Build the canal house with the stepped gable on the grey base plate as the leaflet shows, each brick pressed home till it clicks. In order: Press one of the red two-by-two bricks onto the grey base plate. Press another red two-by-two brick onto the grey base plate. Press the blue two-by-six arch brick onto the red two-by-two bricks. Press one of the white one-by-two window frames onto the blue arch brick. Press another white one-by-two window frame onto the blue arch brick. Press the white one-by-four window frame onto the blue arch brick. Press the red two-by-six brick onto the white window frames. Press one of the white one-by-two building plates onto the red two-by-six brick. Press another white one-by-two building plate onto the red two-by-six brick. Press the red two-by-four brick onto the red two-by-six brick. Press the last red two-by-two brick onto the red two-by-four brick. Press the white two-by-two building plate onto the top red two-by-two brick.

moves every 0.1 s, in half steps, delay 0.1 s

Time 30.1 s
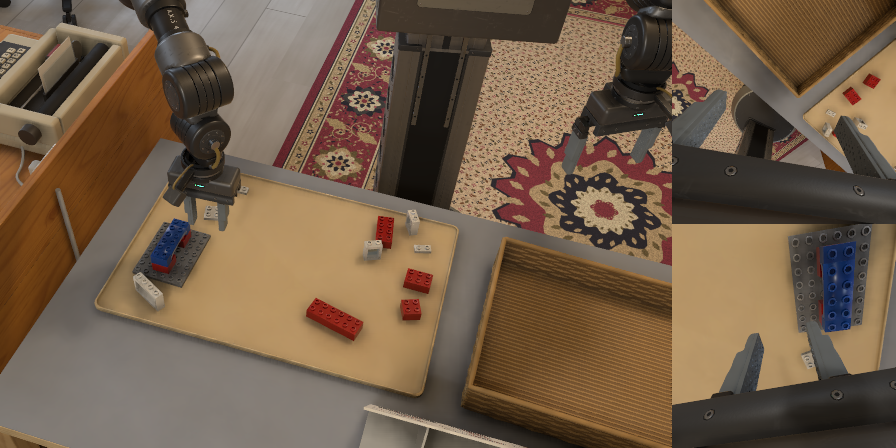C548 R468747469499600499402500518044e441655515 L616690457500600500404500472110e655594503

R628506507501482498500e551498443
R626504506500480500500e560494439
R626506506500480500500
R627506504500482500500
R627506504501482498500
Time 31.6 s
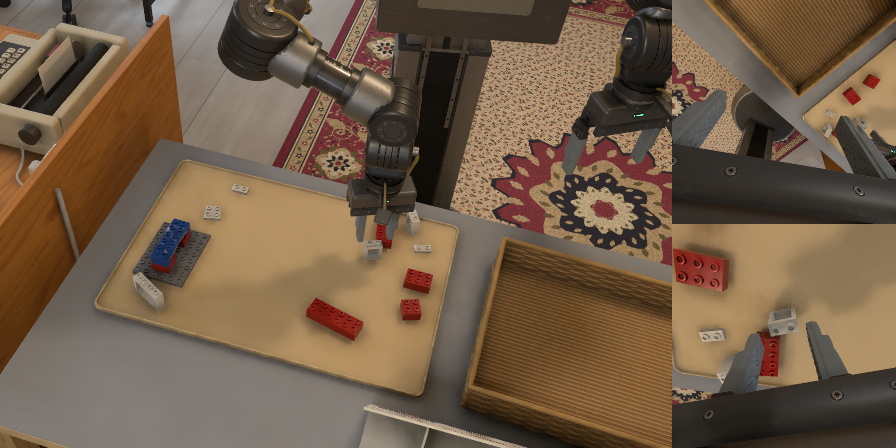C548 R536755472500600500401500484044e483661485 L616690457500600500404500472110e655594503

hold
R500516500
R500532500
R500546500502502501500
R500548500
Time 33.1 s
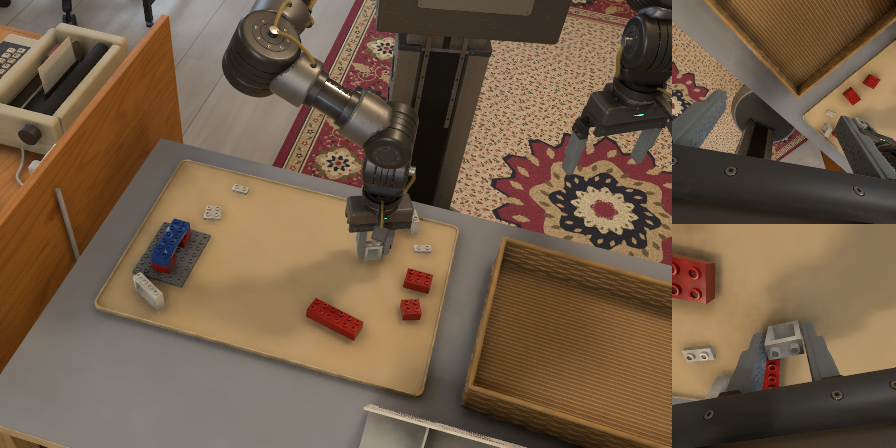C548 R537765472500600499401500484031e485669485 L616690457500600500404500472110e655594503

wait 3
R493486501
R481472501500502500500
R449466502501508498500
R415472507503514499500
R387478508502516501500
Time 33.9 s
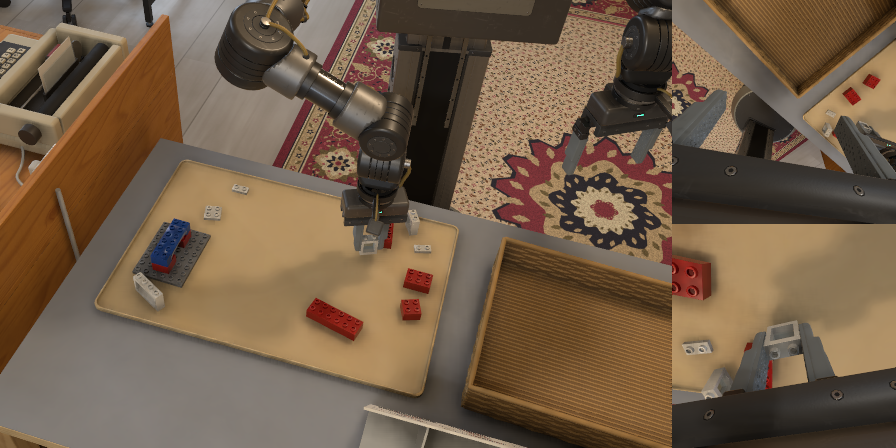C548 R530760472500600499401500488030e475664488 L617690457500600500404500472110e655594503

R377484510500518500500e398472555
R375488509500518500500e402472561
R375488509500518500500
R375486509500518500500
R374488510500520500500
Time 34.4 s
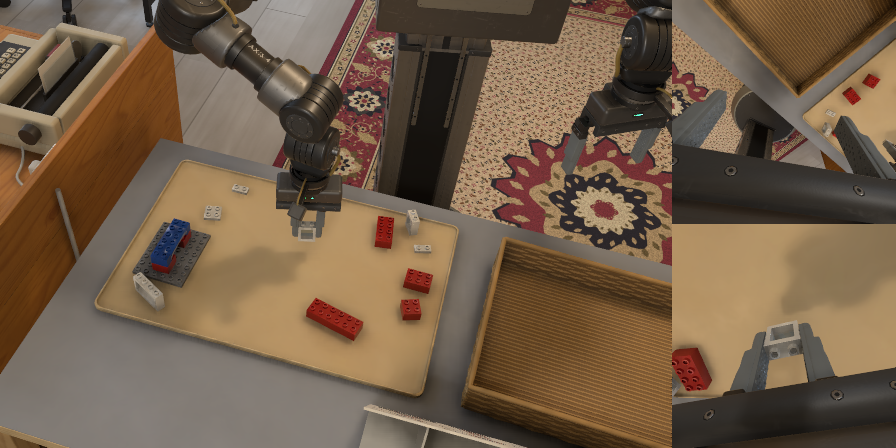C548 R503756474500600500400500502031e455660501 L616690457500600500404500472110e655594503

R373488509502520501500
R375488509500518500500
R374486508499518502500
R377488510499518502500e455484567
R384490509502518501500
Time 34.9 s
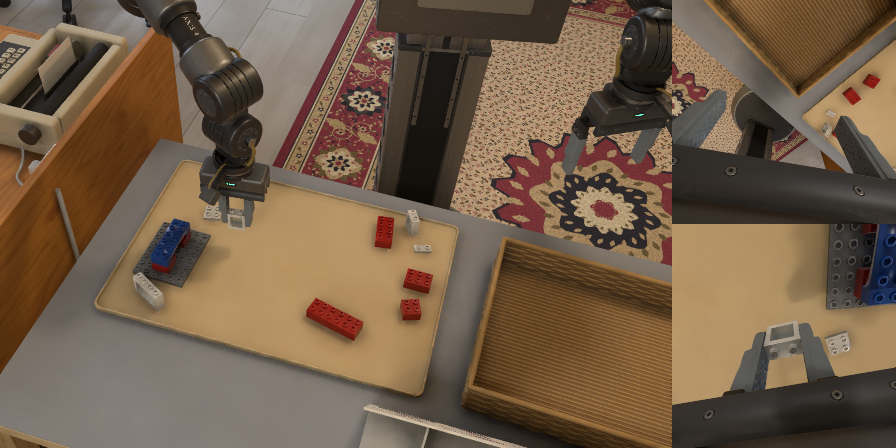C548 R468752476500600500402500519030e435658523 L616690457500600500404500472110e655594503

R396492508502516501500
R425502505500512500500
R452512504499508502500
R479512500
hold
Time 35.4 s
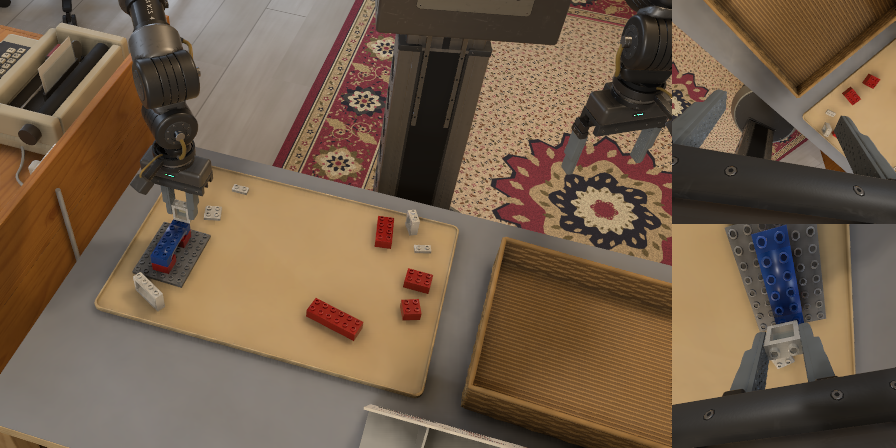C548 R448751478500600500405500530030e431658530 L616690457500600500404500472110e655594504

hold
R502502501
hold
R499504502
R500508500
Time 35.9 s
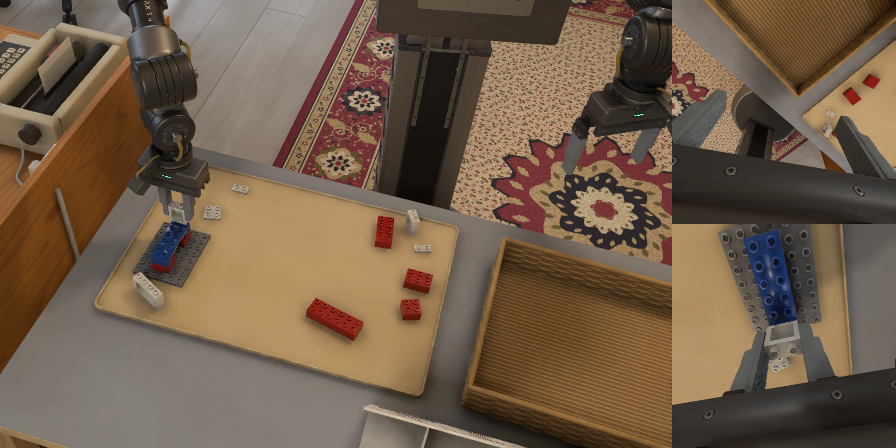C548 R448752478500600500405500530030e431658530 L616690457500600500404500472110e655594503

R500510500
R501510498
R500510500
R500512500
R500512500
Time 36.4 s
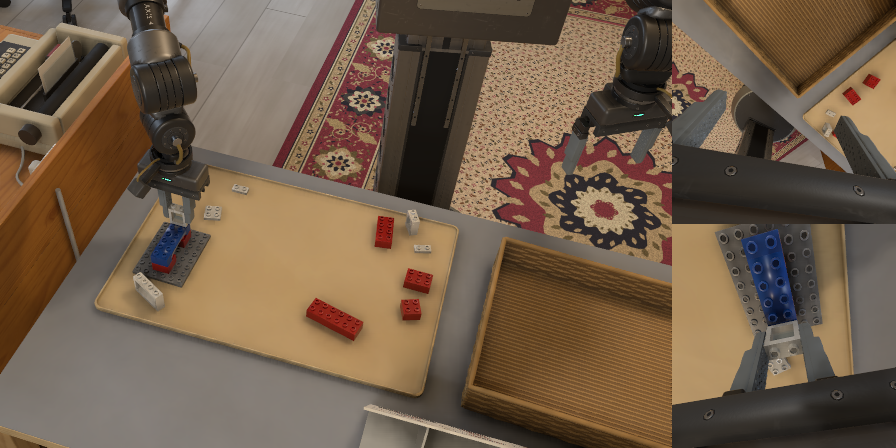C548 R448753478500600500405500530030e431659530 L617690457500600500404500472110e655594503

R500514500
R500512500
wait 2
R500506500
R500502500501500498514
hold
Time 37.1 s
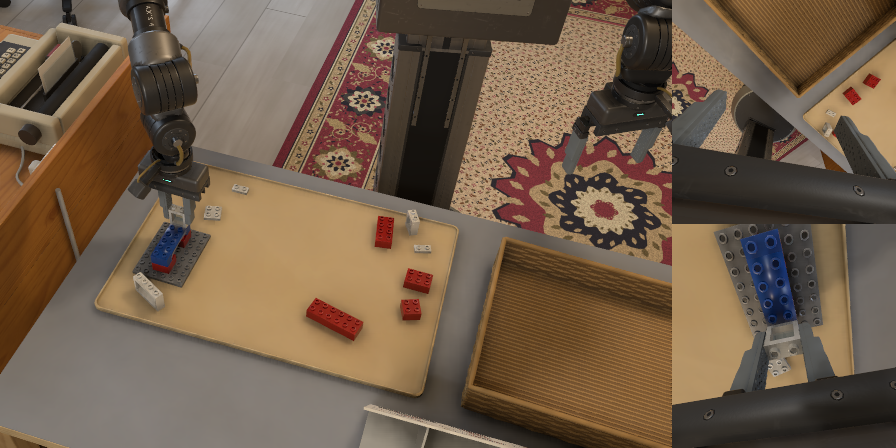C548 R448754478500600500405500530030e431659530 L617690457500600500404500472110e655594503

R500502500500500500500
hold
R502498501
R502480501
R502456501
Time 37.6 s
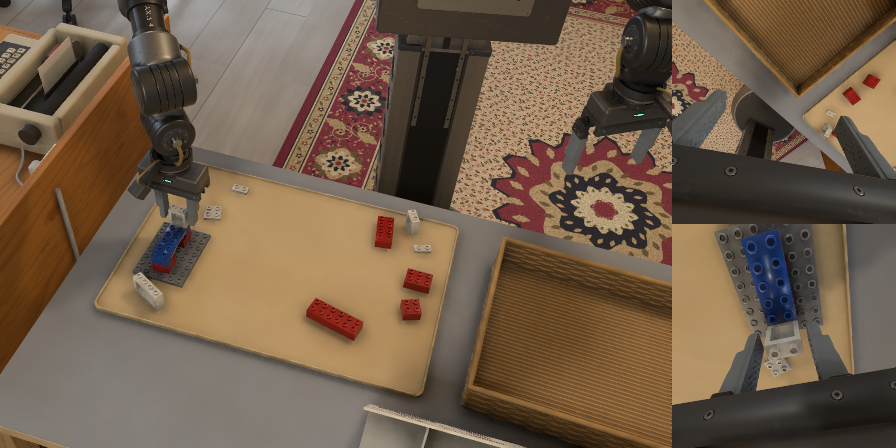C548 R448753478500600500405500530044e431658530 L617690457500600500404500472110e655594504

R509420500500502500500e496458512
R524400501500506500500e500438509
R567422506500518500500e508444493
R609464513500530500500e523454469
R635498515502536501500e535468446
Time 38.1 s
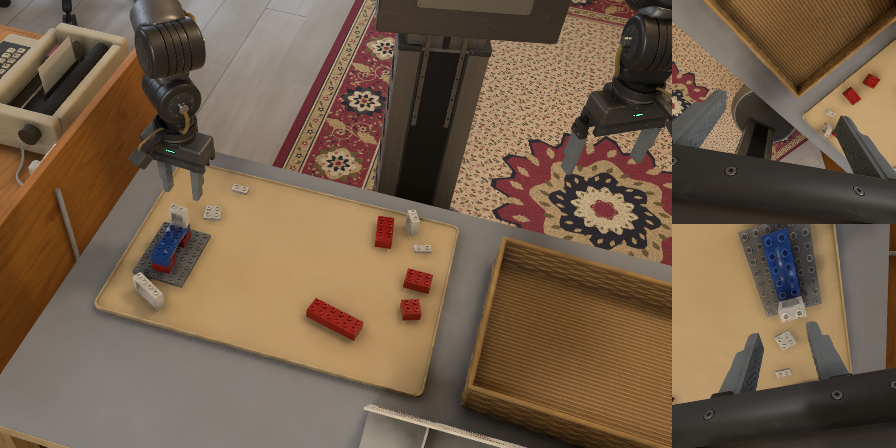C548 R456735479500600500407500538044e432648529 L616690457500600500404500472110e655594503

R639512515502538501500e545480433
R641518516501540498500
R640520518501540498500
R640520518501538498500
R641520516501538498500e585500412
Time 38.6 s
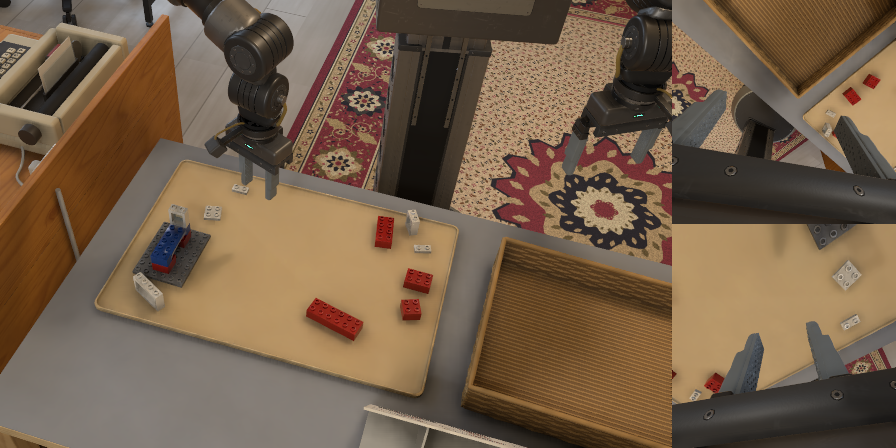C548 R490738483499600500425499566044e446647510 L616690457500600500404500472110e655594503

R641520516501538498500e599500412
R639518515500538500500e609502415
R638518517500540500500e616508421
R640518518499540497500e625510431
R640518518499540497500e634510440
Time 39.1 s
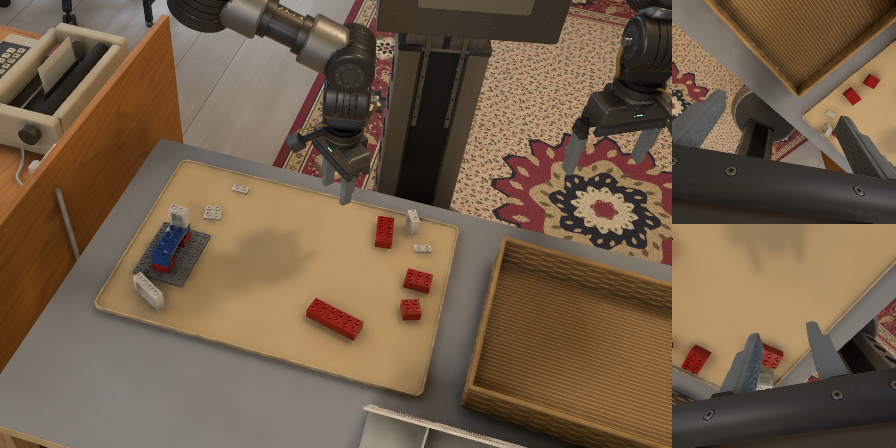C548 R525742487499600500451500587044e474649489 L616690457500600500404500472110e655594503

R635520515500538500500
R624532514500534500500
R604546512501530498500
R562550508501518498500
R523546503
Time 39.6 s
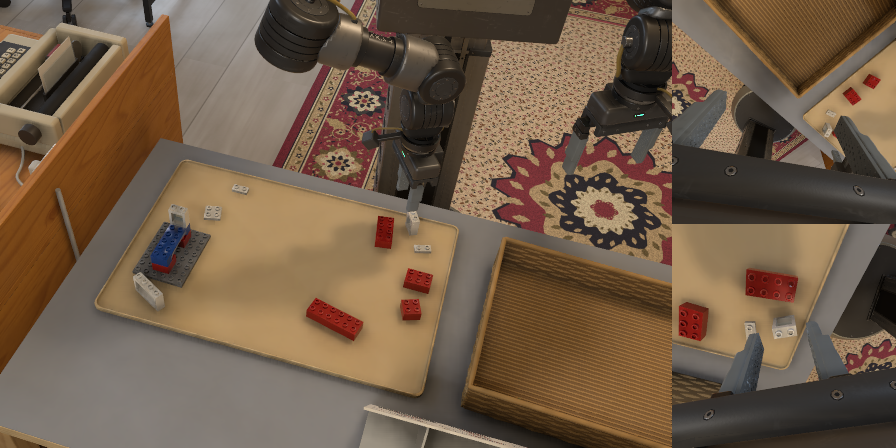C548 R556750490500600501478499598044e502658481 L617690457500600500404500472110e655594503

R502532501
R498514499498500499500
hold
hold
hold
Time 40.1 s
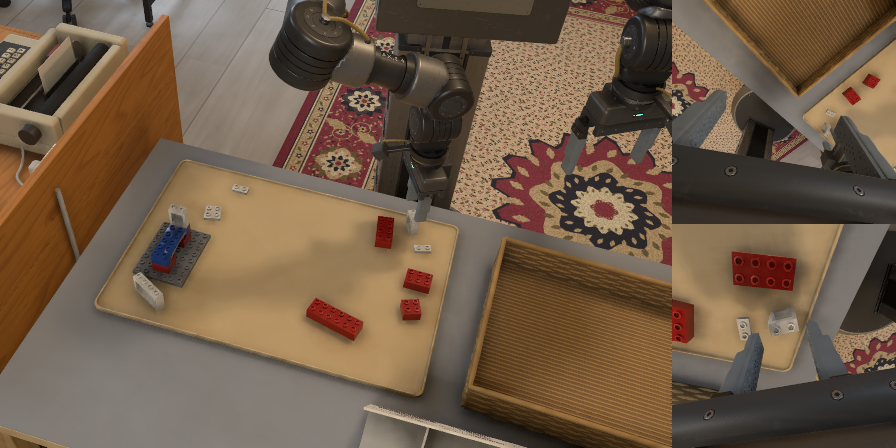C548 R557755490500600500479500598044e503661480 L616690457500600500404500472110e655594503

R500516500
R498532499500502500500
R498546499
R500548500
R500540500
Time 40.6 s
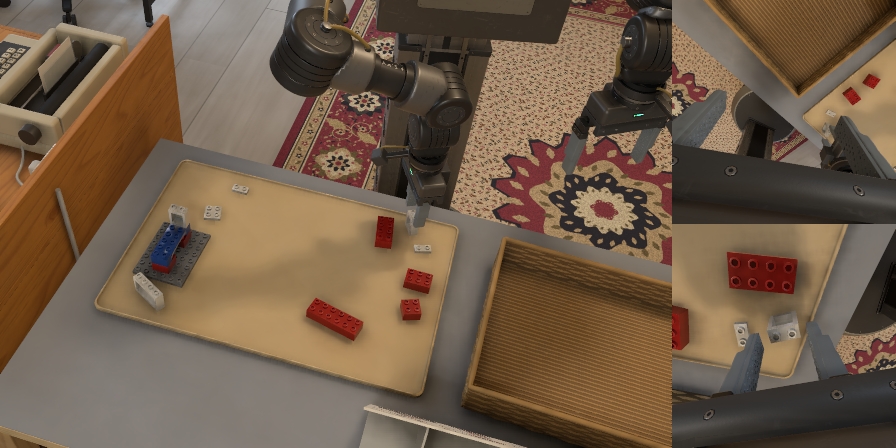C548 R557761490500600500480500598044e504667481 L616690457500600500404500472110e655594503

R500526500e504506500
R499514502
hold
hold
R500502500500500500474
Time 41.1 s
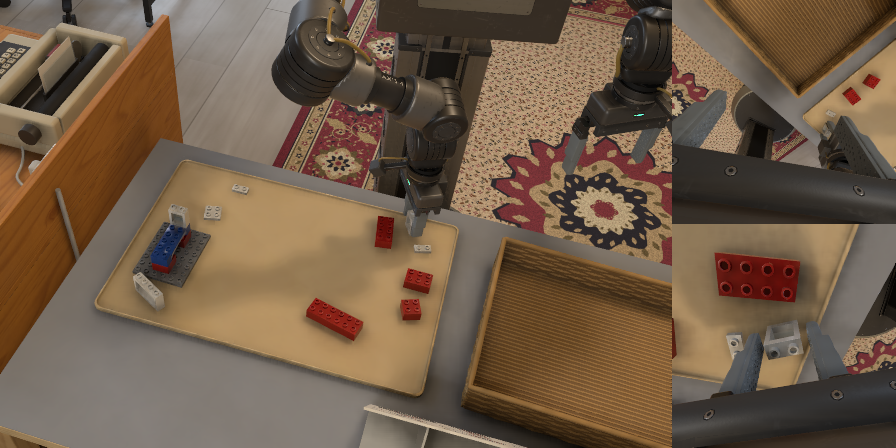C548 R557765490500600500480500598044e504669481 L617690457500600500404500472110e655594503

hold
hold
hold
hold
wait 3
R498482499
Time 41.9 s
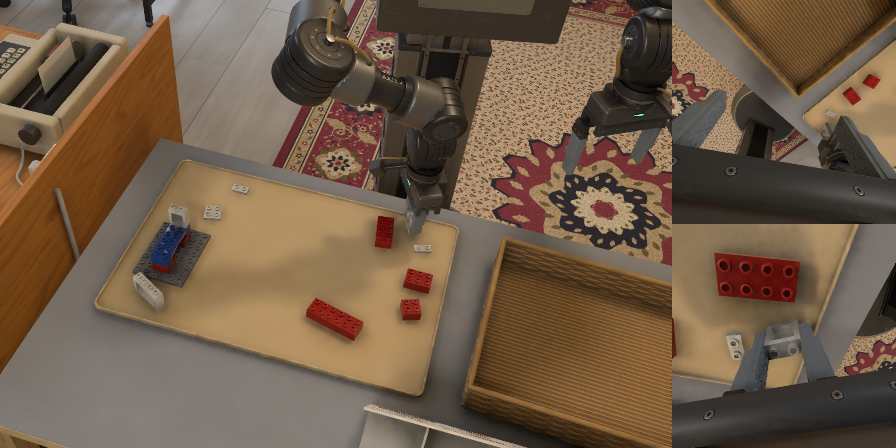C548 R557765490500600500480500598030e504669481 L617690457500600500404500472110e655594503

R488462496500498500500
R459446487500490500500
R423446479500480500500
R392462472500472500500
R375480467500468500500
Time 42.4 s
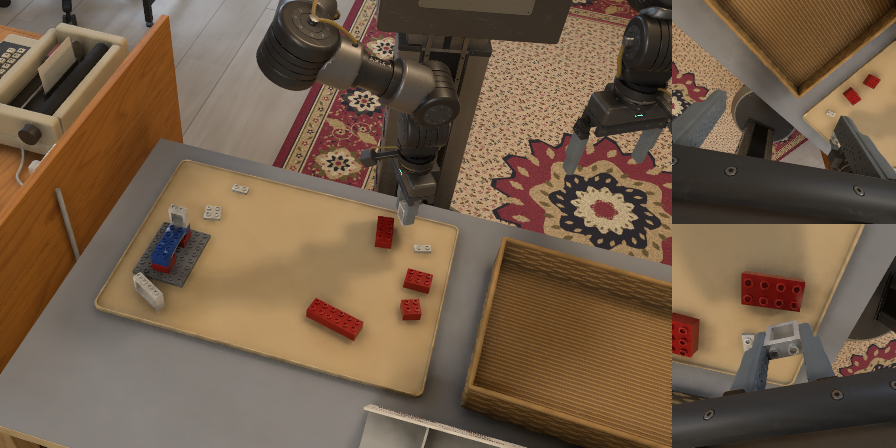C548 R549756488500600500473500596030e496661482 L617690457500600500404500472110e655594503

R369492465500466500500e378468546
R370494463500464500500
R371494466502464501500
R373492466500466500500
R371492466499466502500e416476560
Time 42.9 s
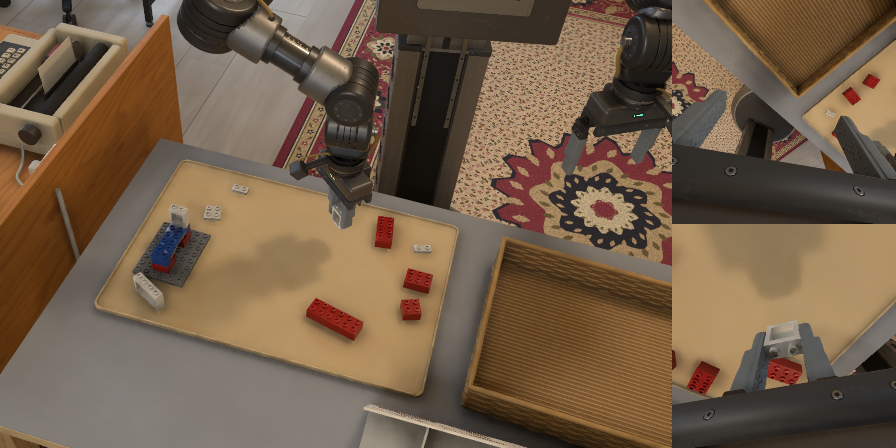C548 R514752479500600501444500583030e461654497 L617690457500600500404500472110e655594503

R371494466499466502500e425478560
R369494465500464500500e435480558
R371494466500464500500
R372492464499464502500
R369494465499464502500
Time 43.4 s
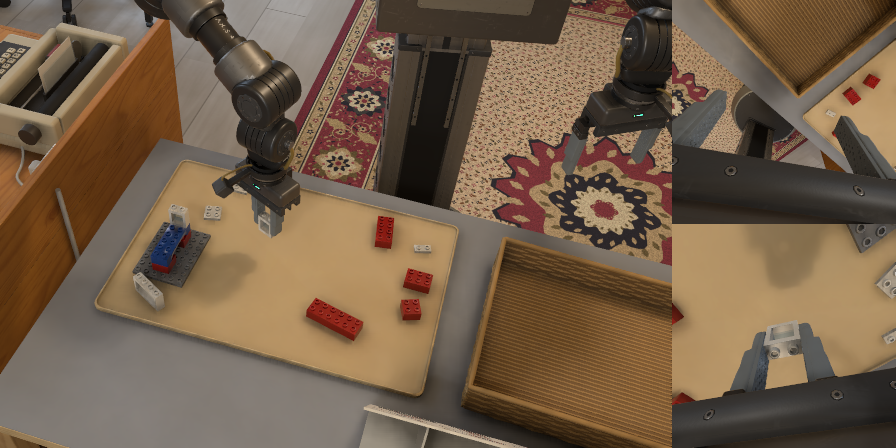C548 R482749470501600500422500562030e446651510 L616690457500600500404500472110e655594503

R369494465499466502500e471504532
R371494466499466502500
R377498467499466502500
R390504469499470502500e496512503
R425516478499478502500
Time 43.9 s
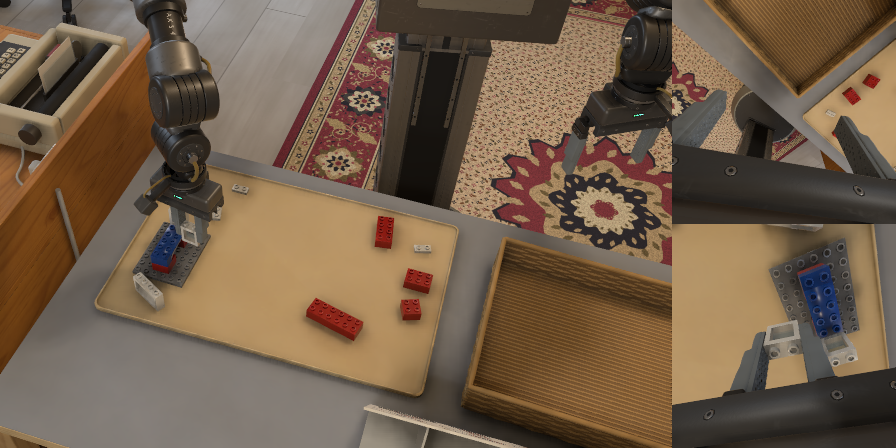C548 R450748461500600500407500537030e441653515 L616690457500600500404500472110e655594503

R458528489500488500500
R485524494
hold
hold
hold
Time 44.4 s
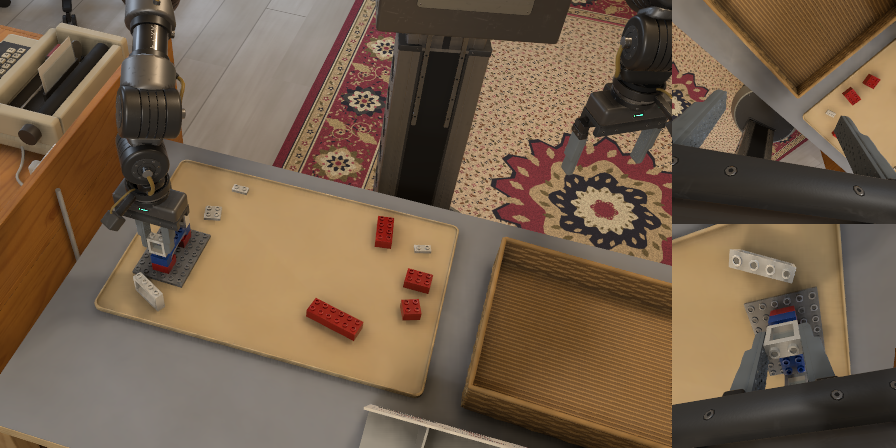C548 R442752459500600500405500530030e442656514 L616690457500600500404500472110e655594503

hold
R500506500
R500510500
R500512500
R502510501
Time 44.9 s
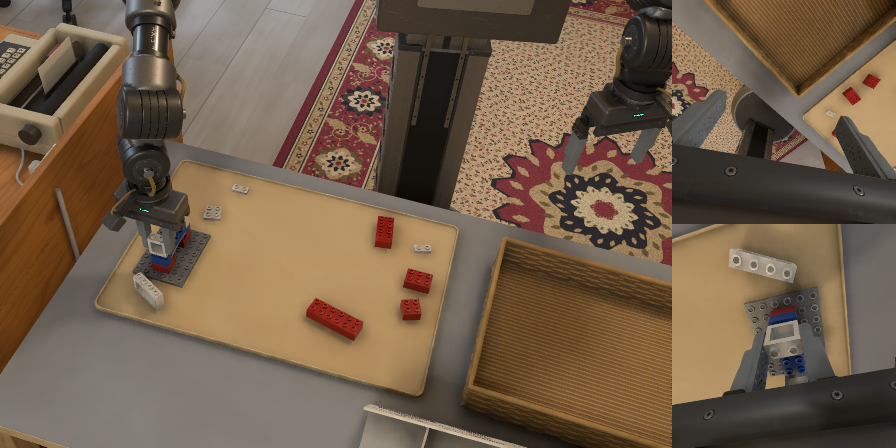C548 R442753459500600500405500530030e442656514 L616690457500600500404500472110e655594503

R500510500
R500512500
R500514500
R499516502
hold
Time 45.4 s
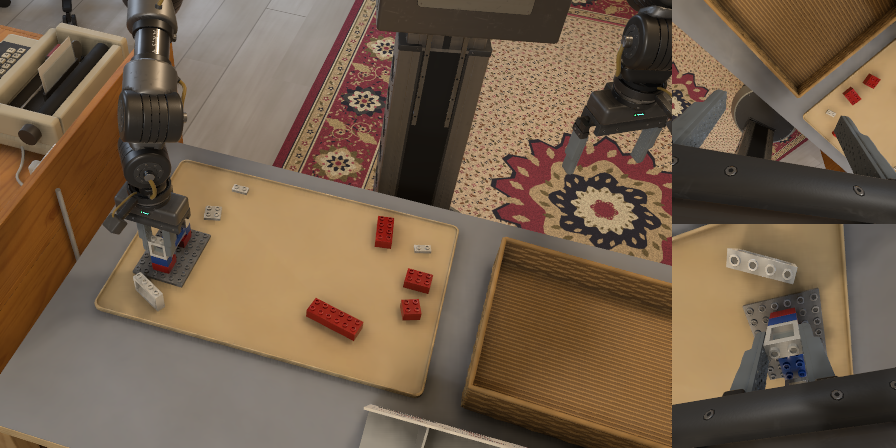C548 R442754459500600500405500530030e442657513 L617690457500600500404500472110e655594503

hold
R500506500
R500502500500500500514
hold
hold
hold
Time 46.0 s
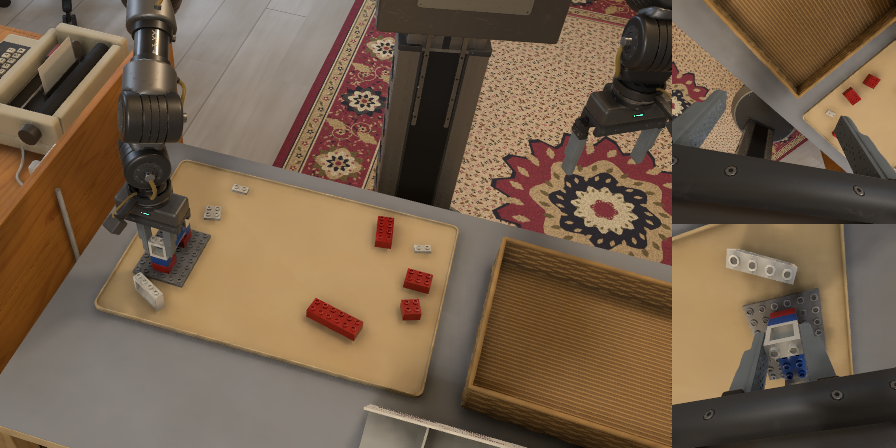C548 R442754459500600500405500530039e442657514 L616690457500600500404500472110e655594503

hold
hold
R500498500
R500482500
R500462500500498500500
R500432496500488500500
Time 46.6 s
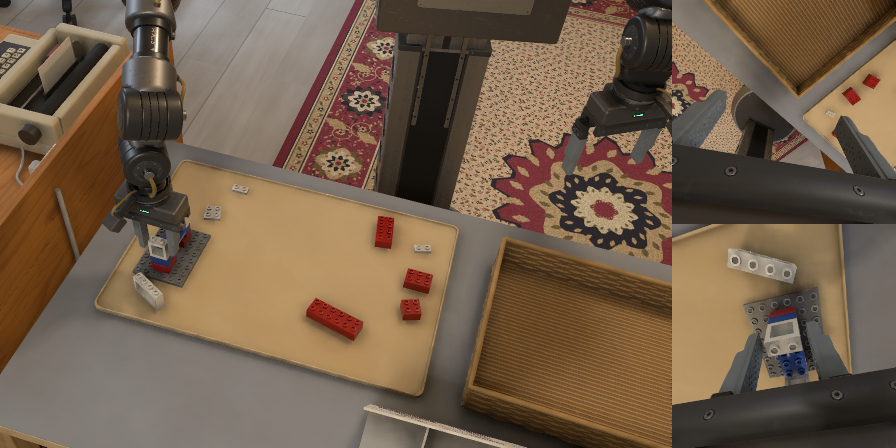C548 R442750459500600500404500530044e442655514 L616690457500600500404500472110e655594503

R499416488500476500500
R496434478500454500500
R494470469500436500485
R493494462502426501500
R491504461502424501500
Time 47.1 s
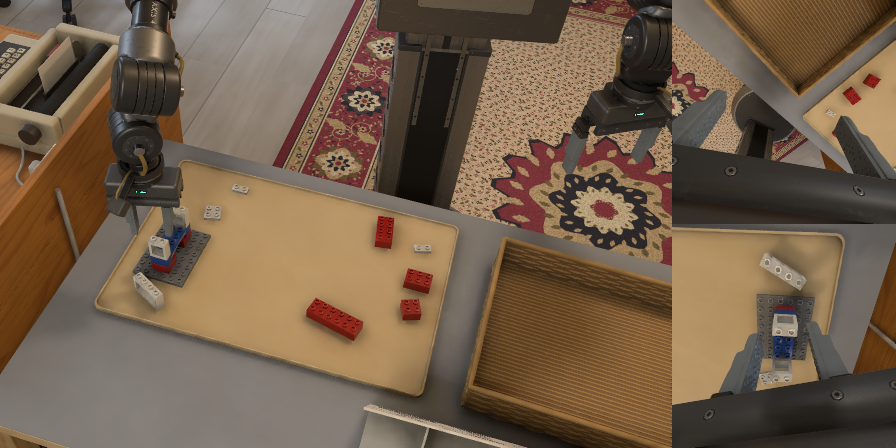C548 R441737453500600500401500488037e446648511 L617690457500600500404500472110e655594503

R491516461500424500500e537514461
R492532464500424500500e537532461
R493558467500432500500e535554460
R493578471499442502500e538566463
R496574482499464502500e529558479
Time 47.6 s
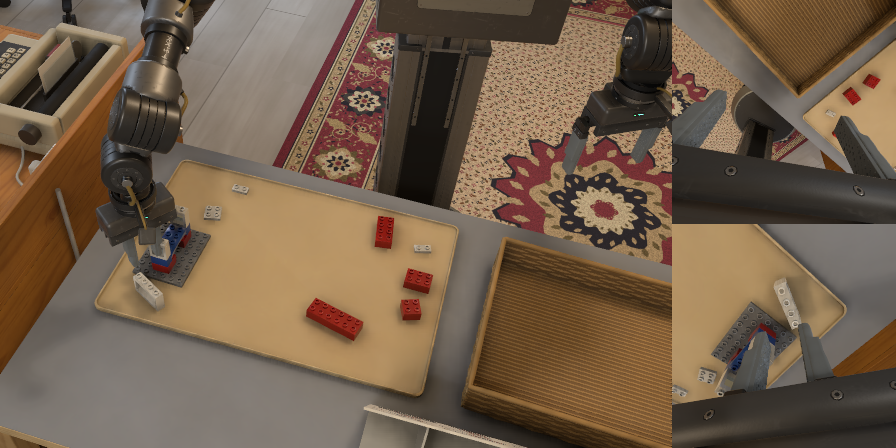C548 R439745445500600501422501437029e454654502 L617690457500600500404500472110e655594503

R498554490
R501530498498496499500
R500510500
hold
hold
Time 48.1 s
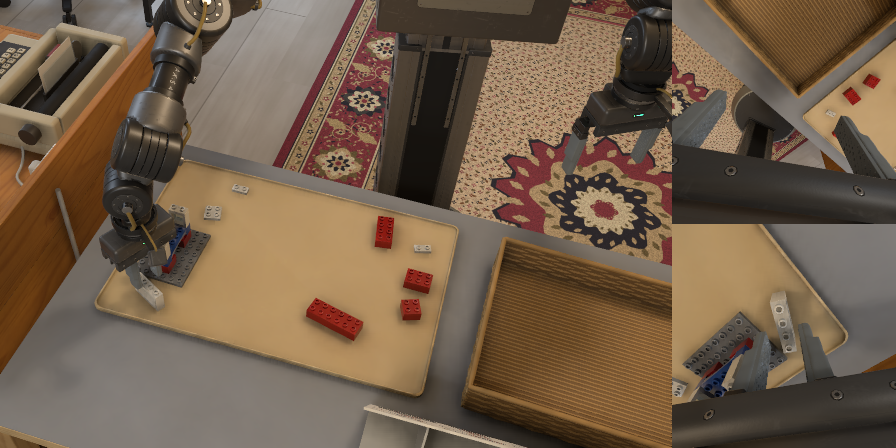C548 R439754443500600500430500429029e458664499 L616690457500600500404500472110e655594503

hold
R500516500
R499530502
R499546502
R500548500
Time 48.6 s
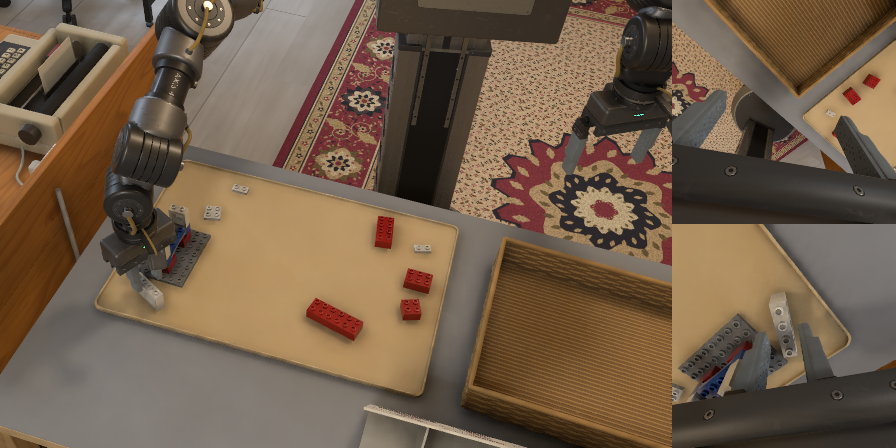C548 R439759443500600500430500429029e459667498 L616690457500600500404500472110e655594503

R500540500
R500528500
hold
R500506500
hold
